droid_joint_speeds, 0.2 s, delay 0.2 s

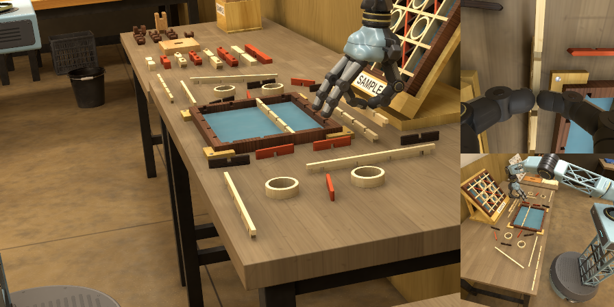R joints 12 77 -42 50 40 72 141, 823 -412 67, -14 2 -99, -99 8 14, 1, tips 0 -15 158, 30 103 173, 0 9 160, -30 102 173. Torso joints 627. Camera 141 -1736 508, 25 91 -34, 95 -30 -9

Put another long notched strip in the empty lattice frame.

[-0.38, -0.35, 0.06, 0.91, 0.07, -0.47, -0.16, 1.00, 0.000, 0.000, 0.000, 0.000, 0.000, 0.000, 0.000, 0.000, 0.000, 0.000, 0.000, 0.000, 0.000]
